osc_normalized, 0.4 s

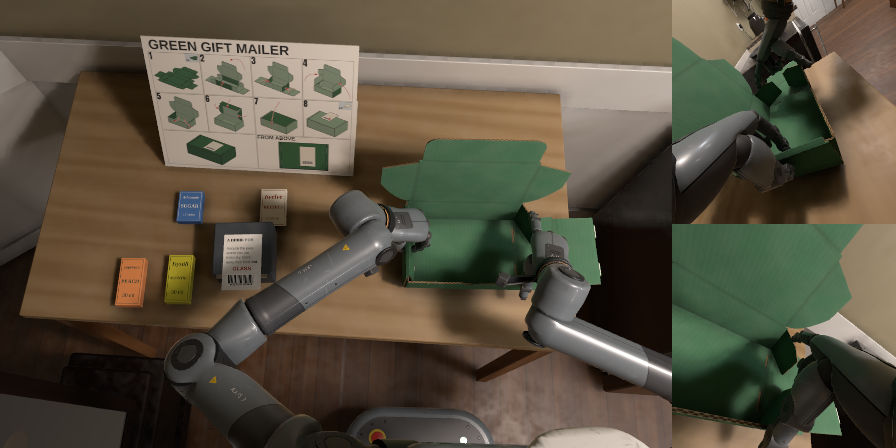R 478 -151 65, 3 1 -100, 96 -27 2, 96, tips 13 -24 117, 33 137 103, 6 44 75, -13 40 67. L 504 89 63, 0 -1 -100, -27 96 -1, 2, tips 16 -34 123, 25 -60 124, 6 -45 64, -14 -43 57. Base. Camera 124 204 1213, 35 2 -94, 3 -100 -2

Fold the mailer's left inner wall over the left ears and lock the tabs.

[0.000, 0.000, 0.000, 0.000, 0.000, 0.000, -0.67, 0.012, 0.112, 0.039, -0.006, -0.039, 0.043, 0.000, 0.000, 0.000, 0.000, 0.000, 0.000, 0.000, 0.000, 0.000, 0.000, 0.000, 0.000, 1.00, 0.000, 0.000, 0.000, 0.000, 0.000, 0.000, 0.000, 0.006, 0.004, 0.000, 0.000, 0.000, 0.000, 0.000, 0.000]
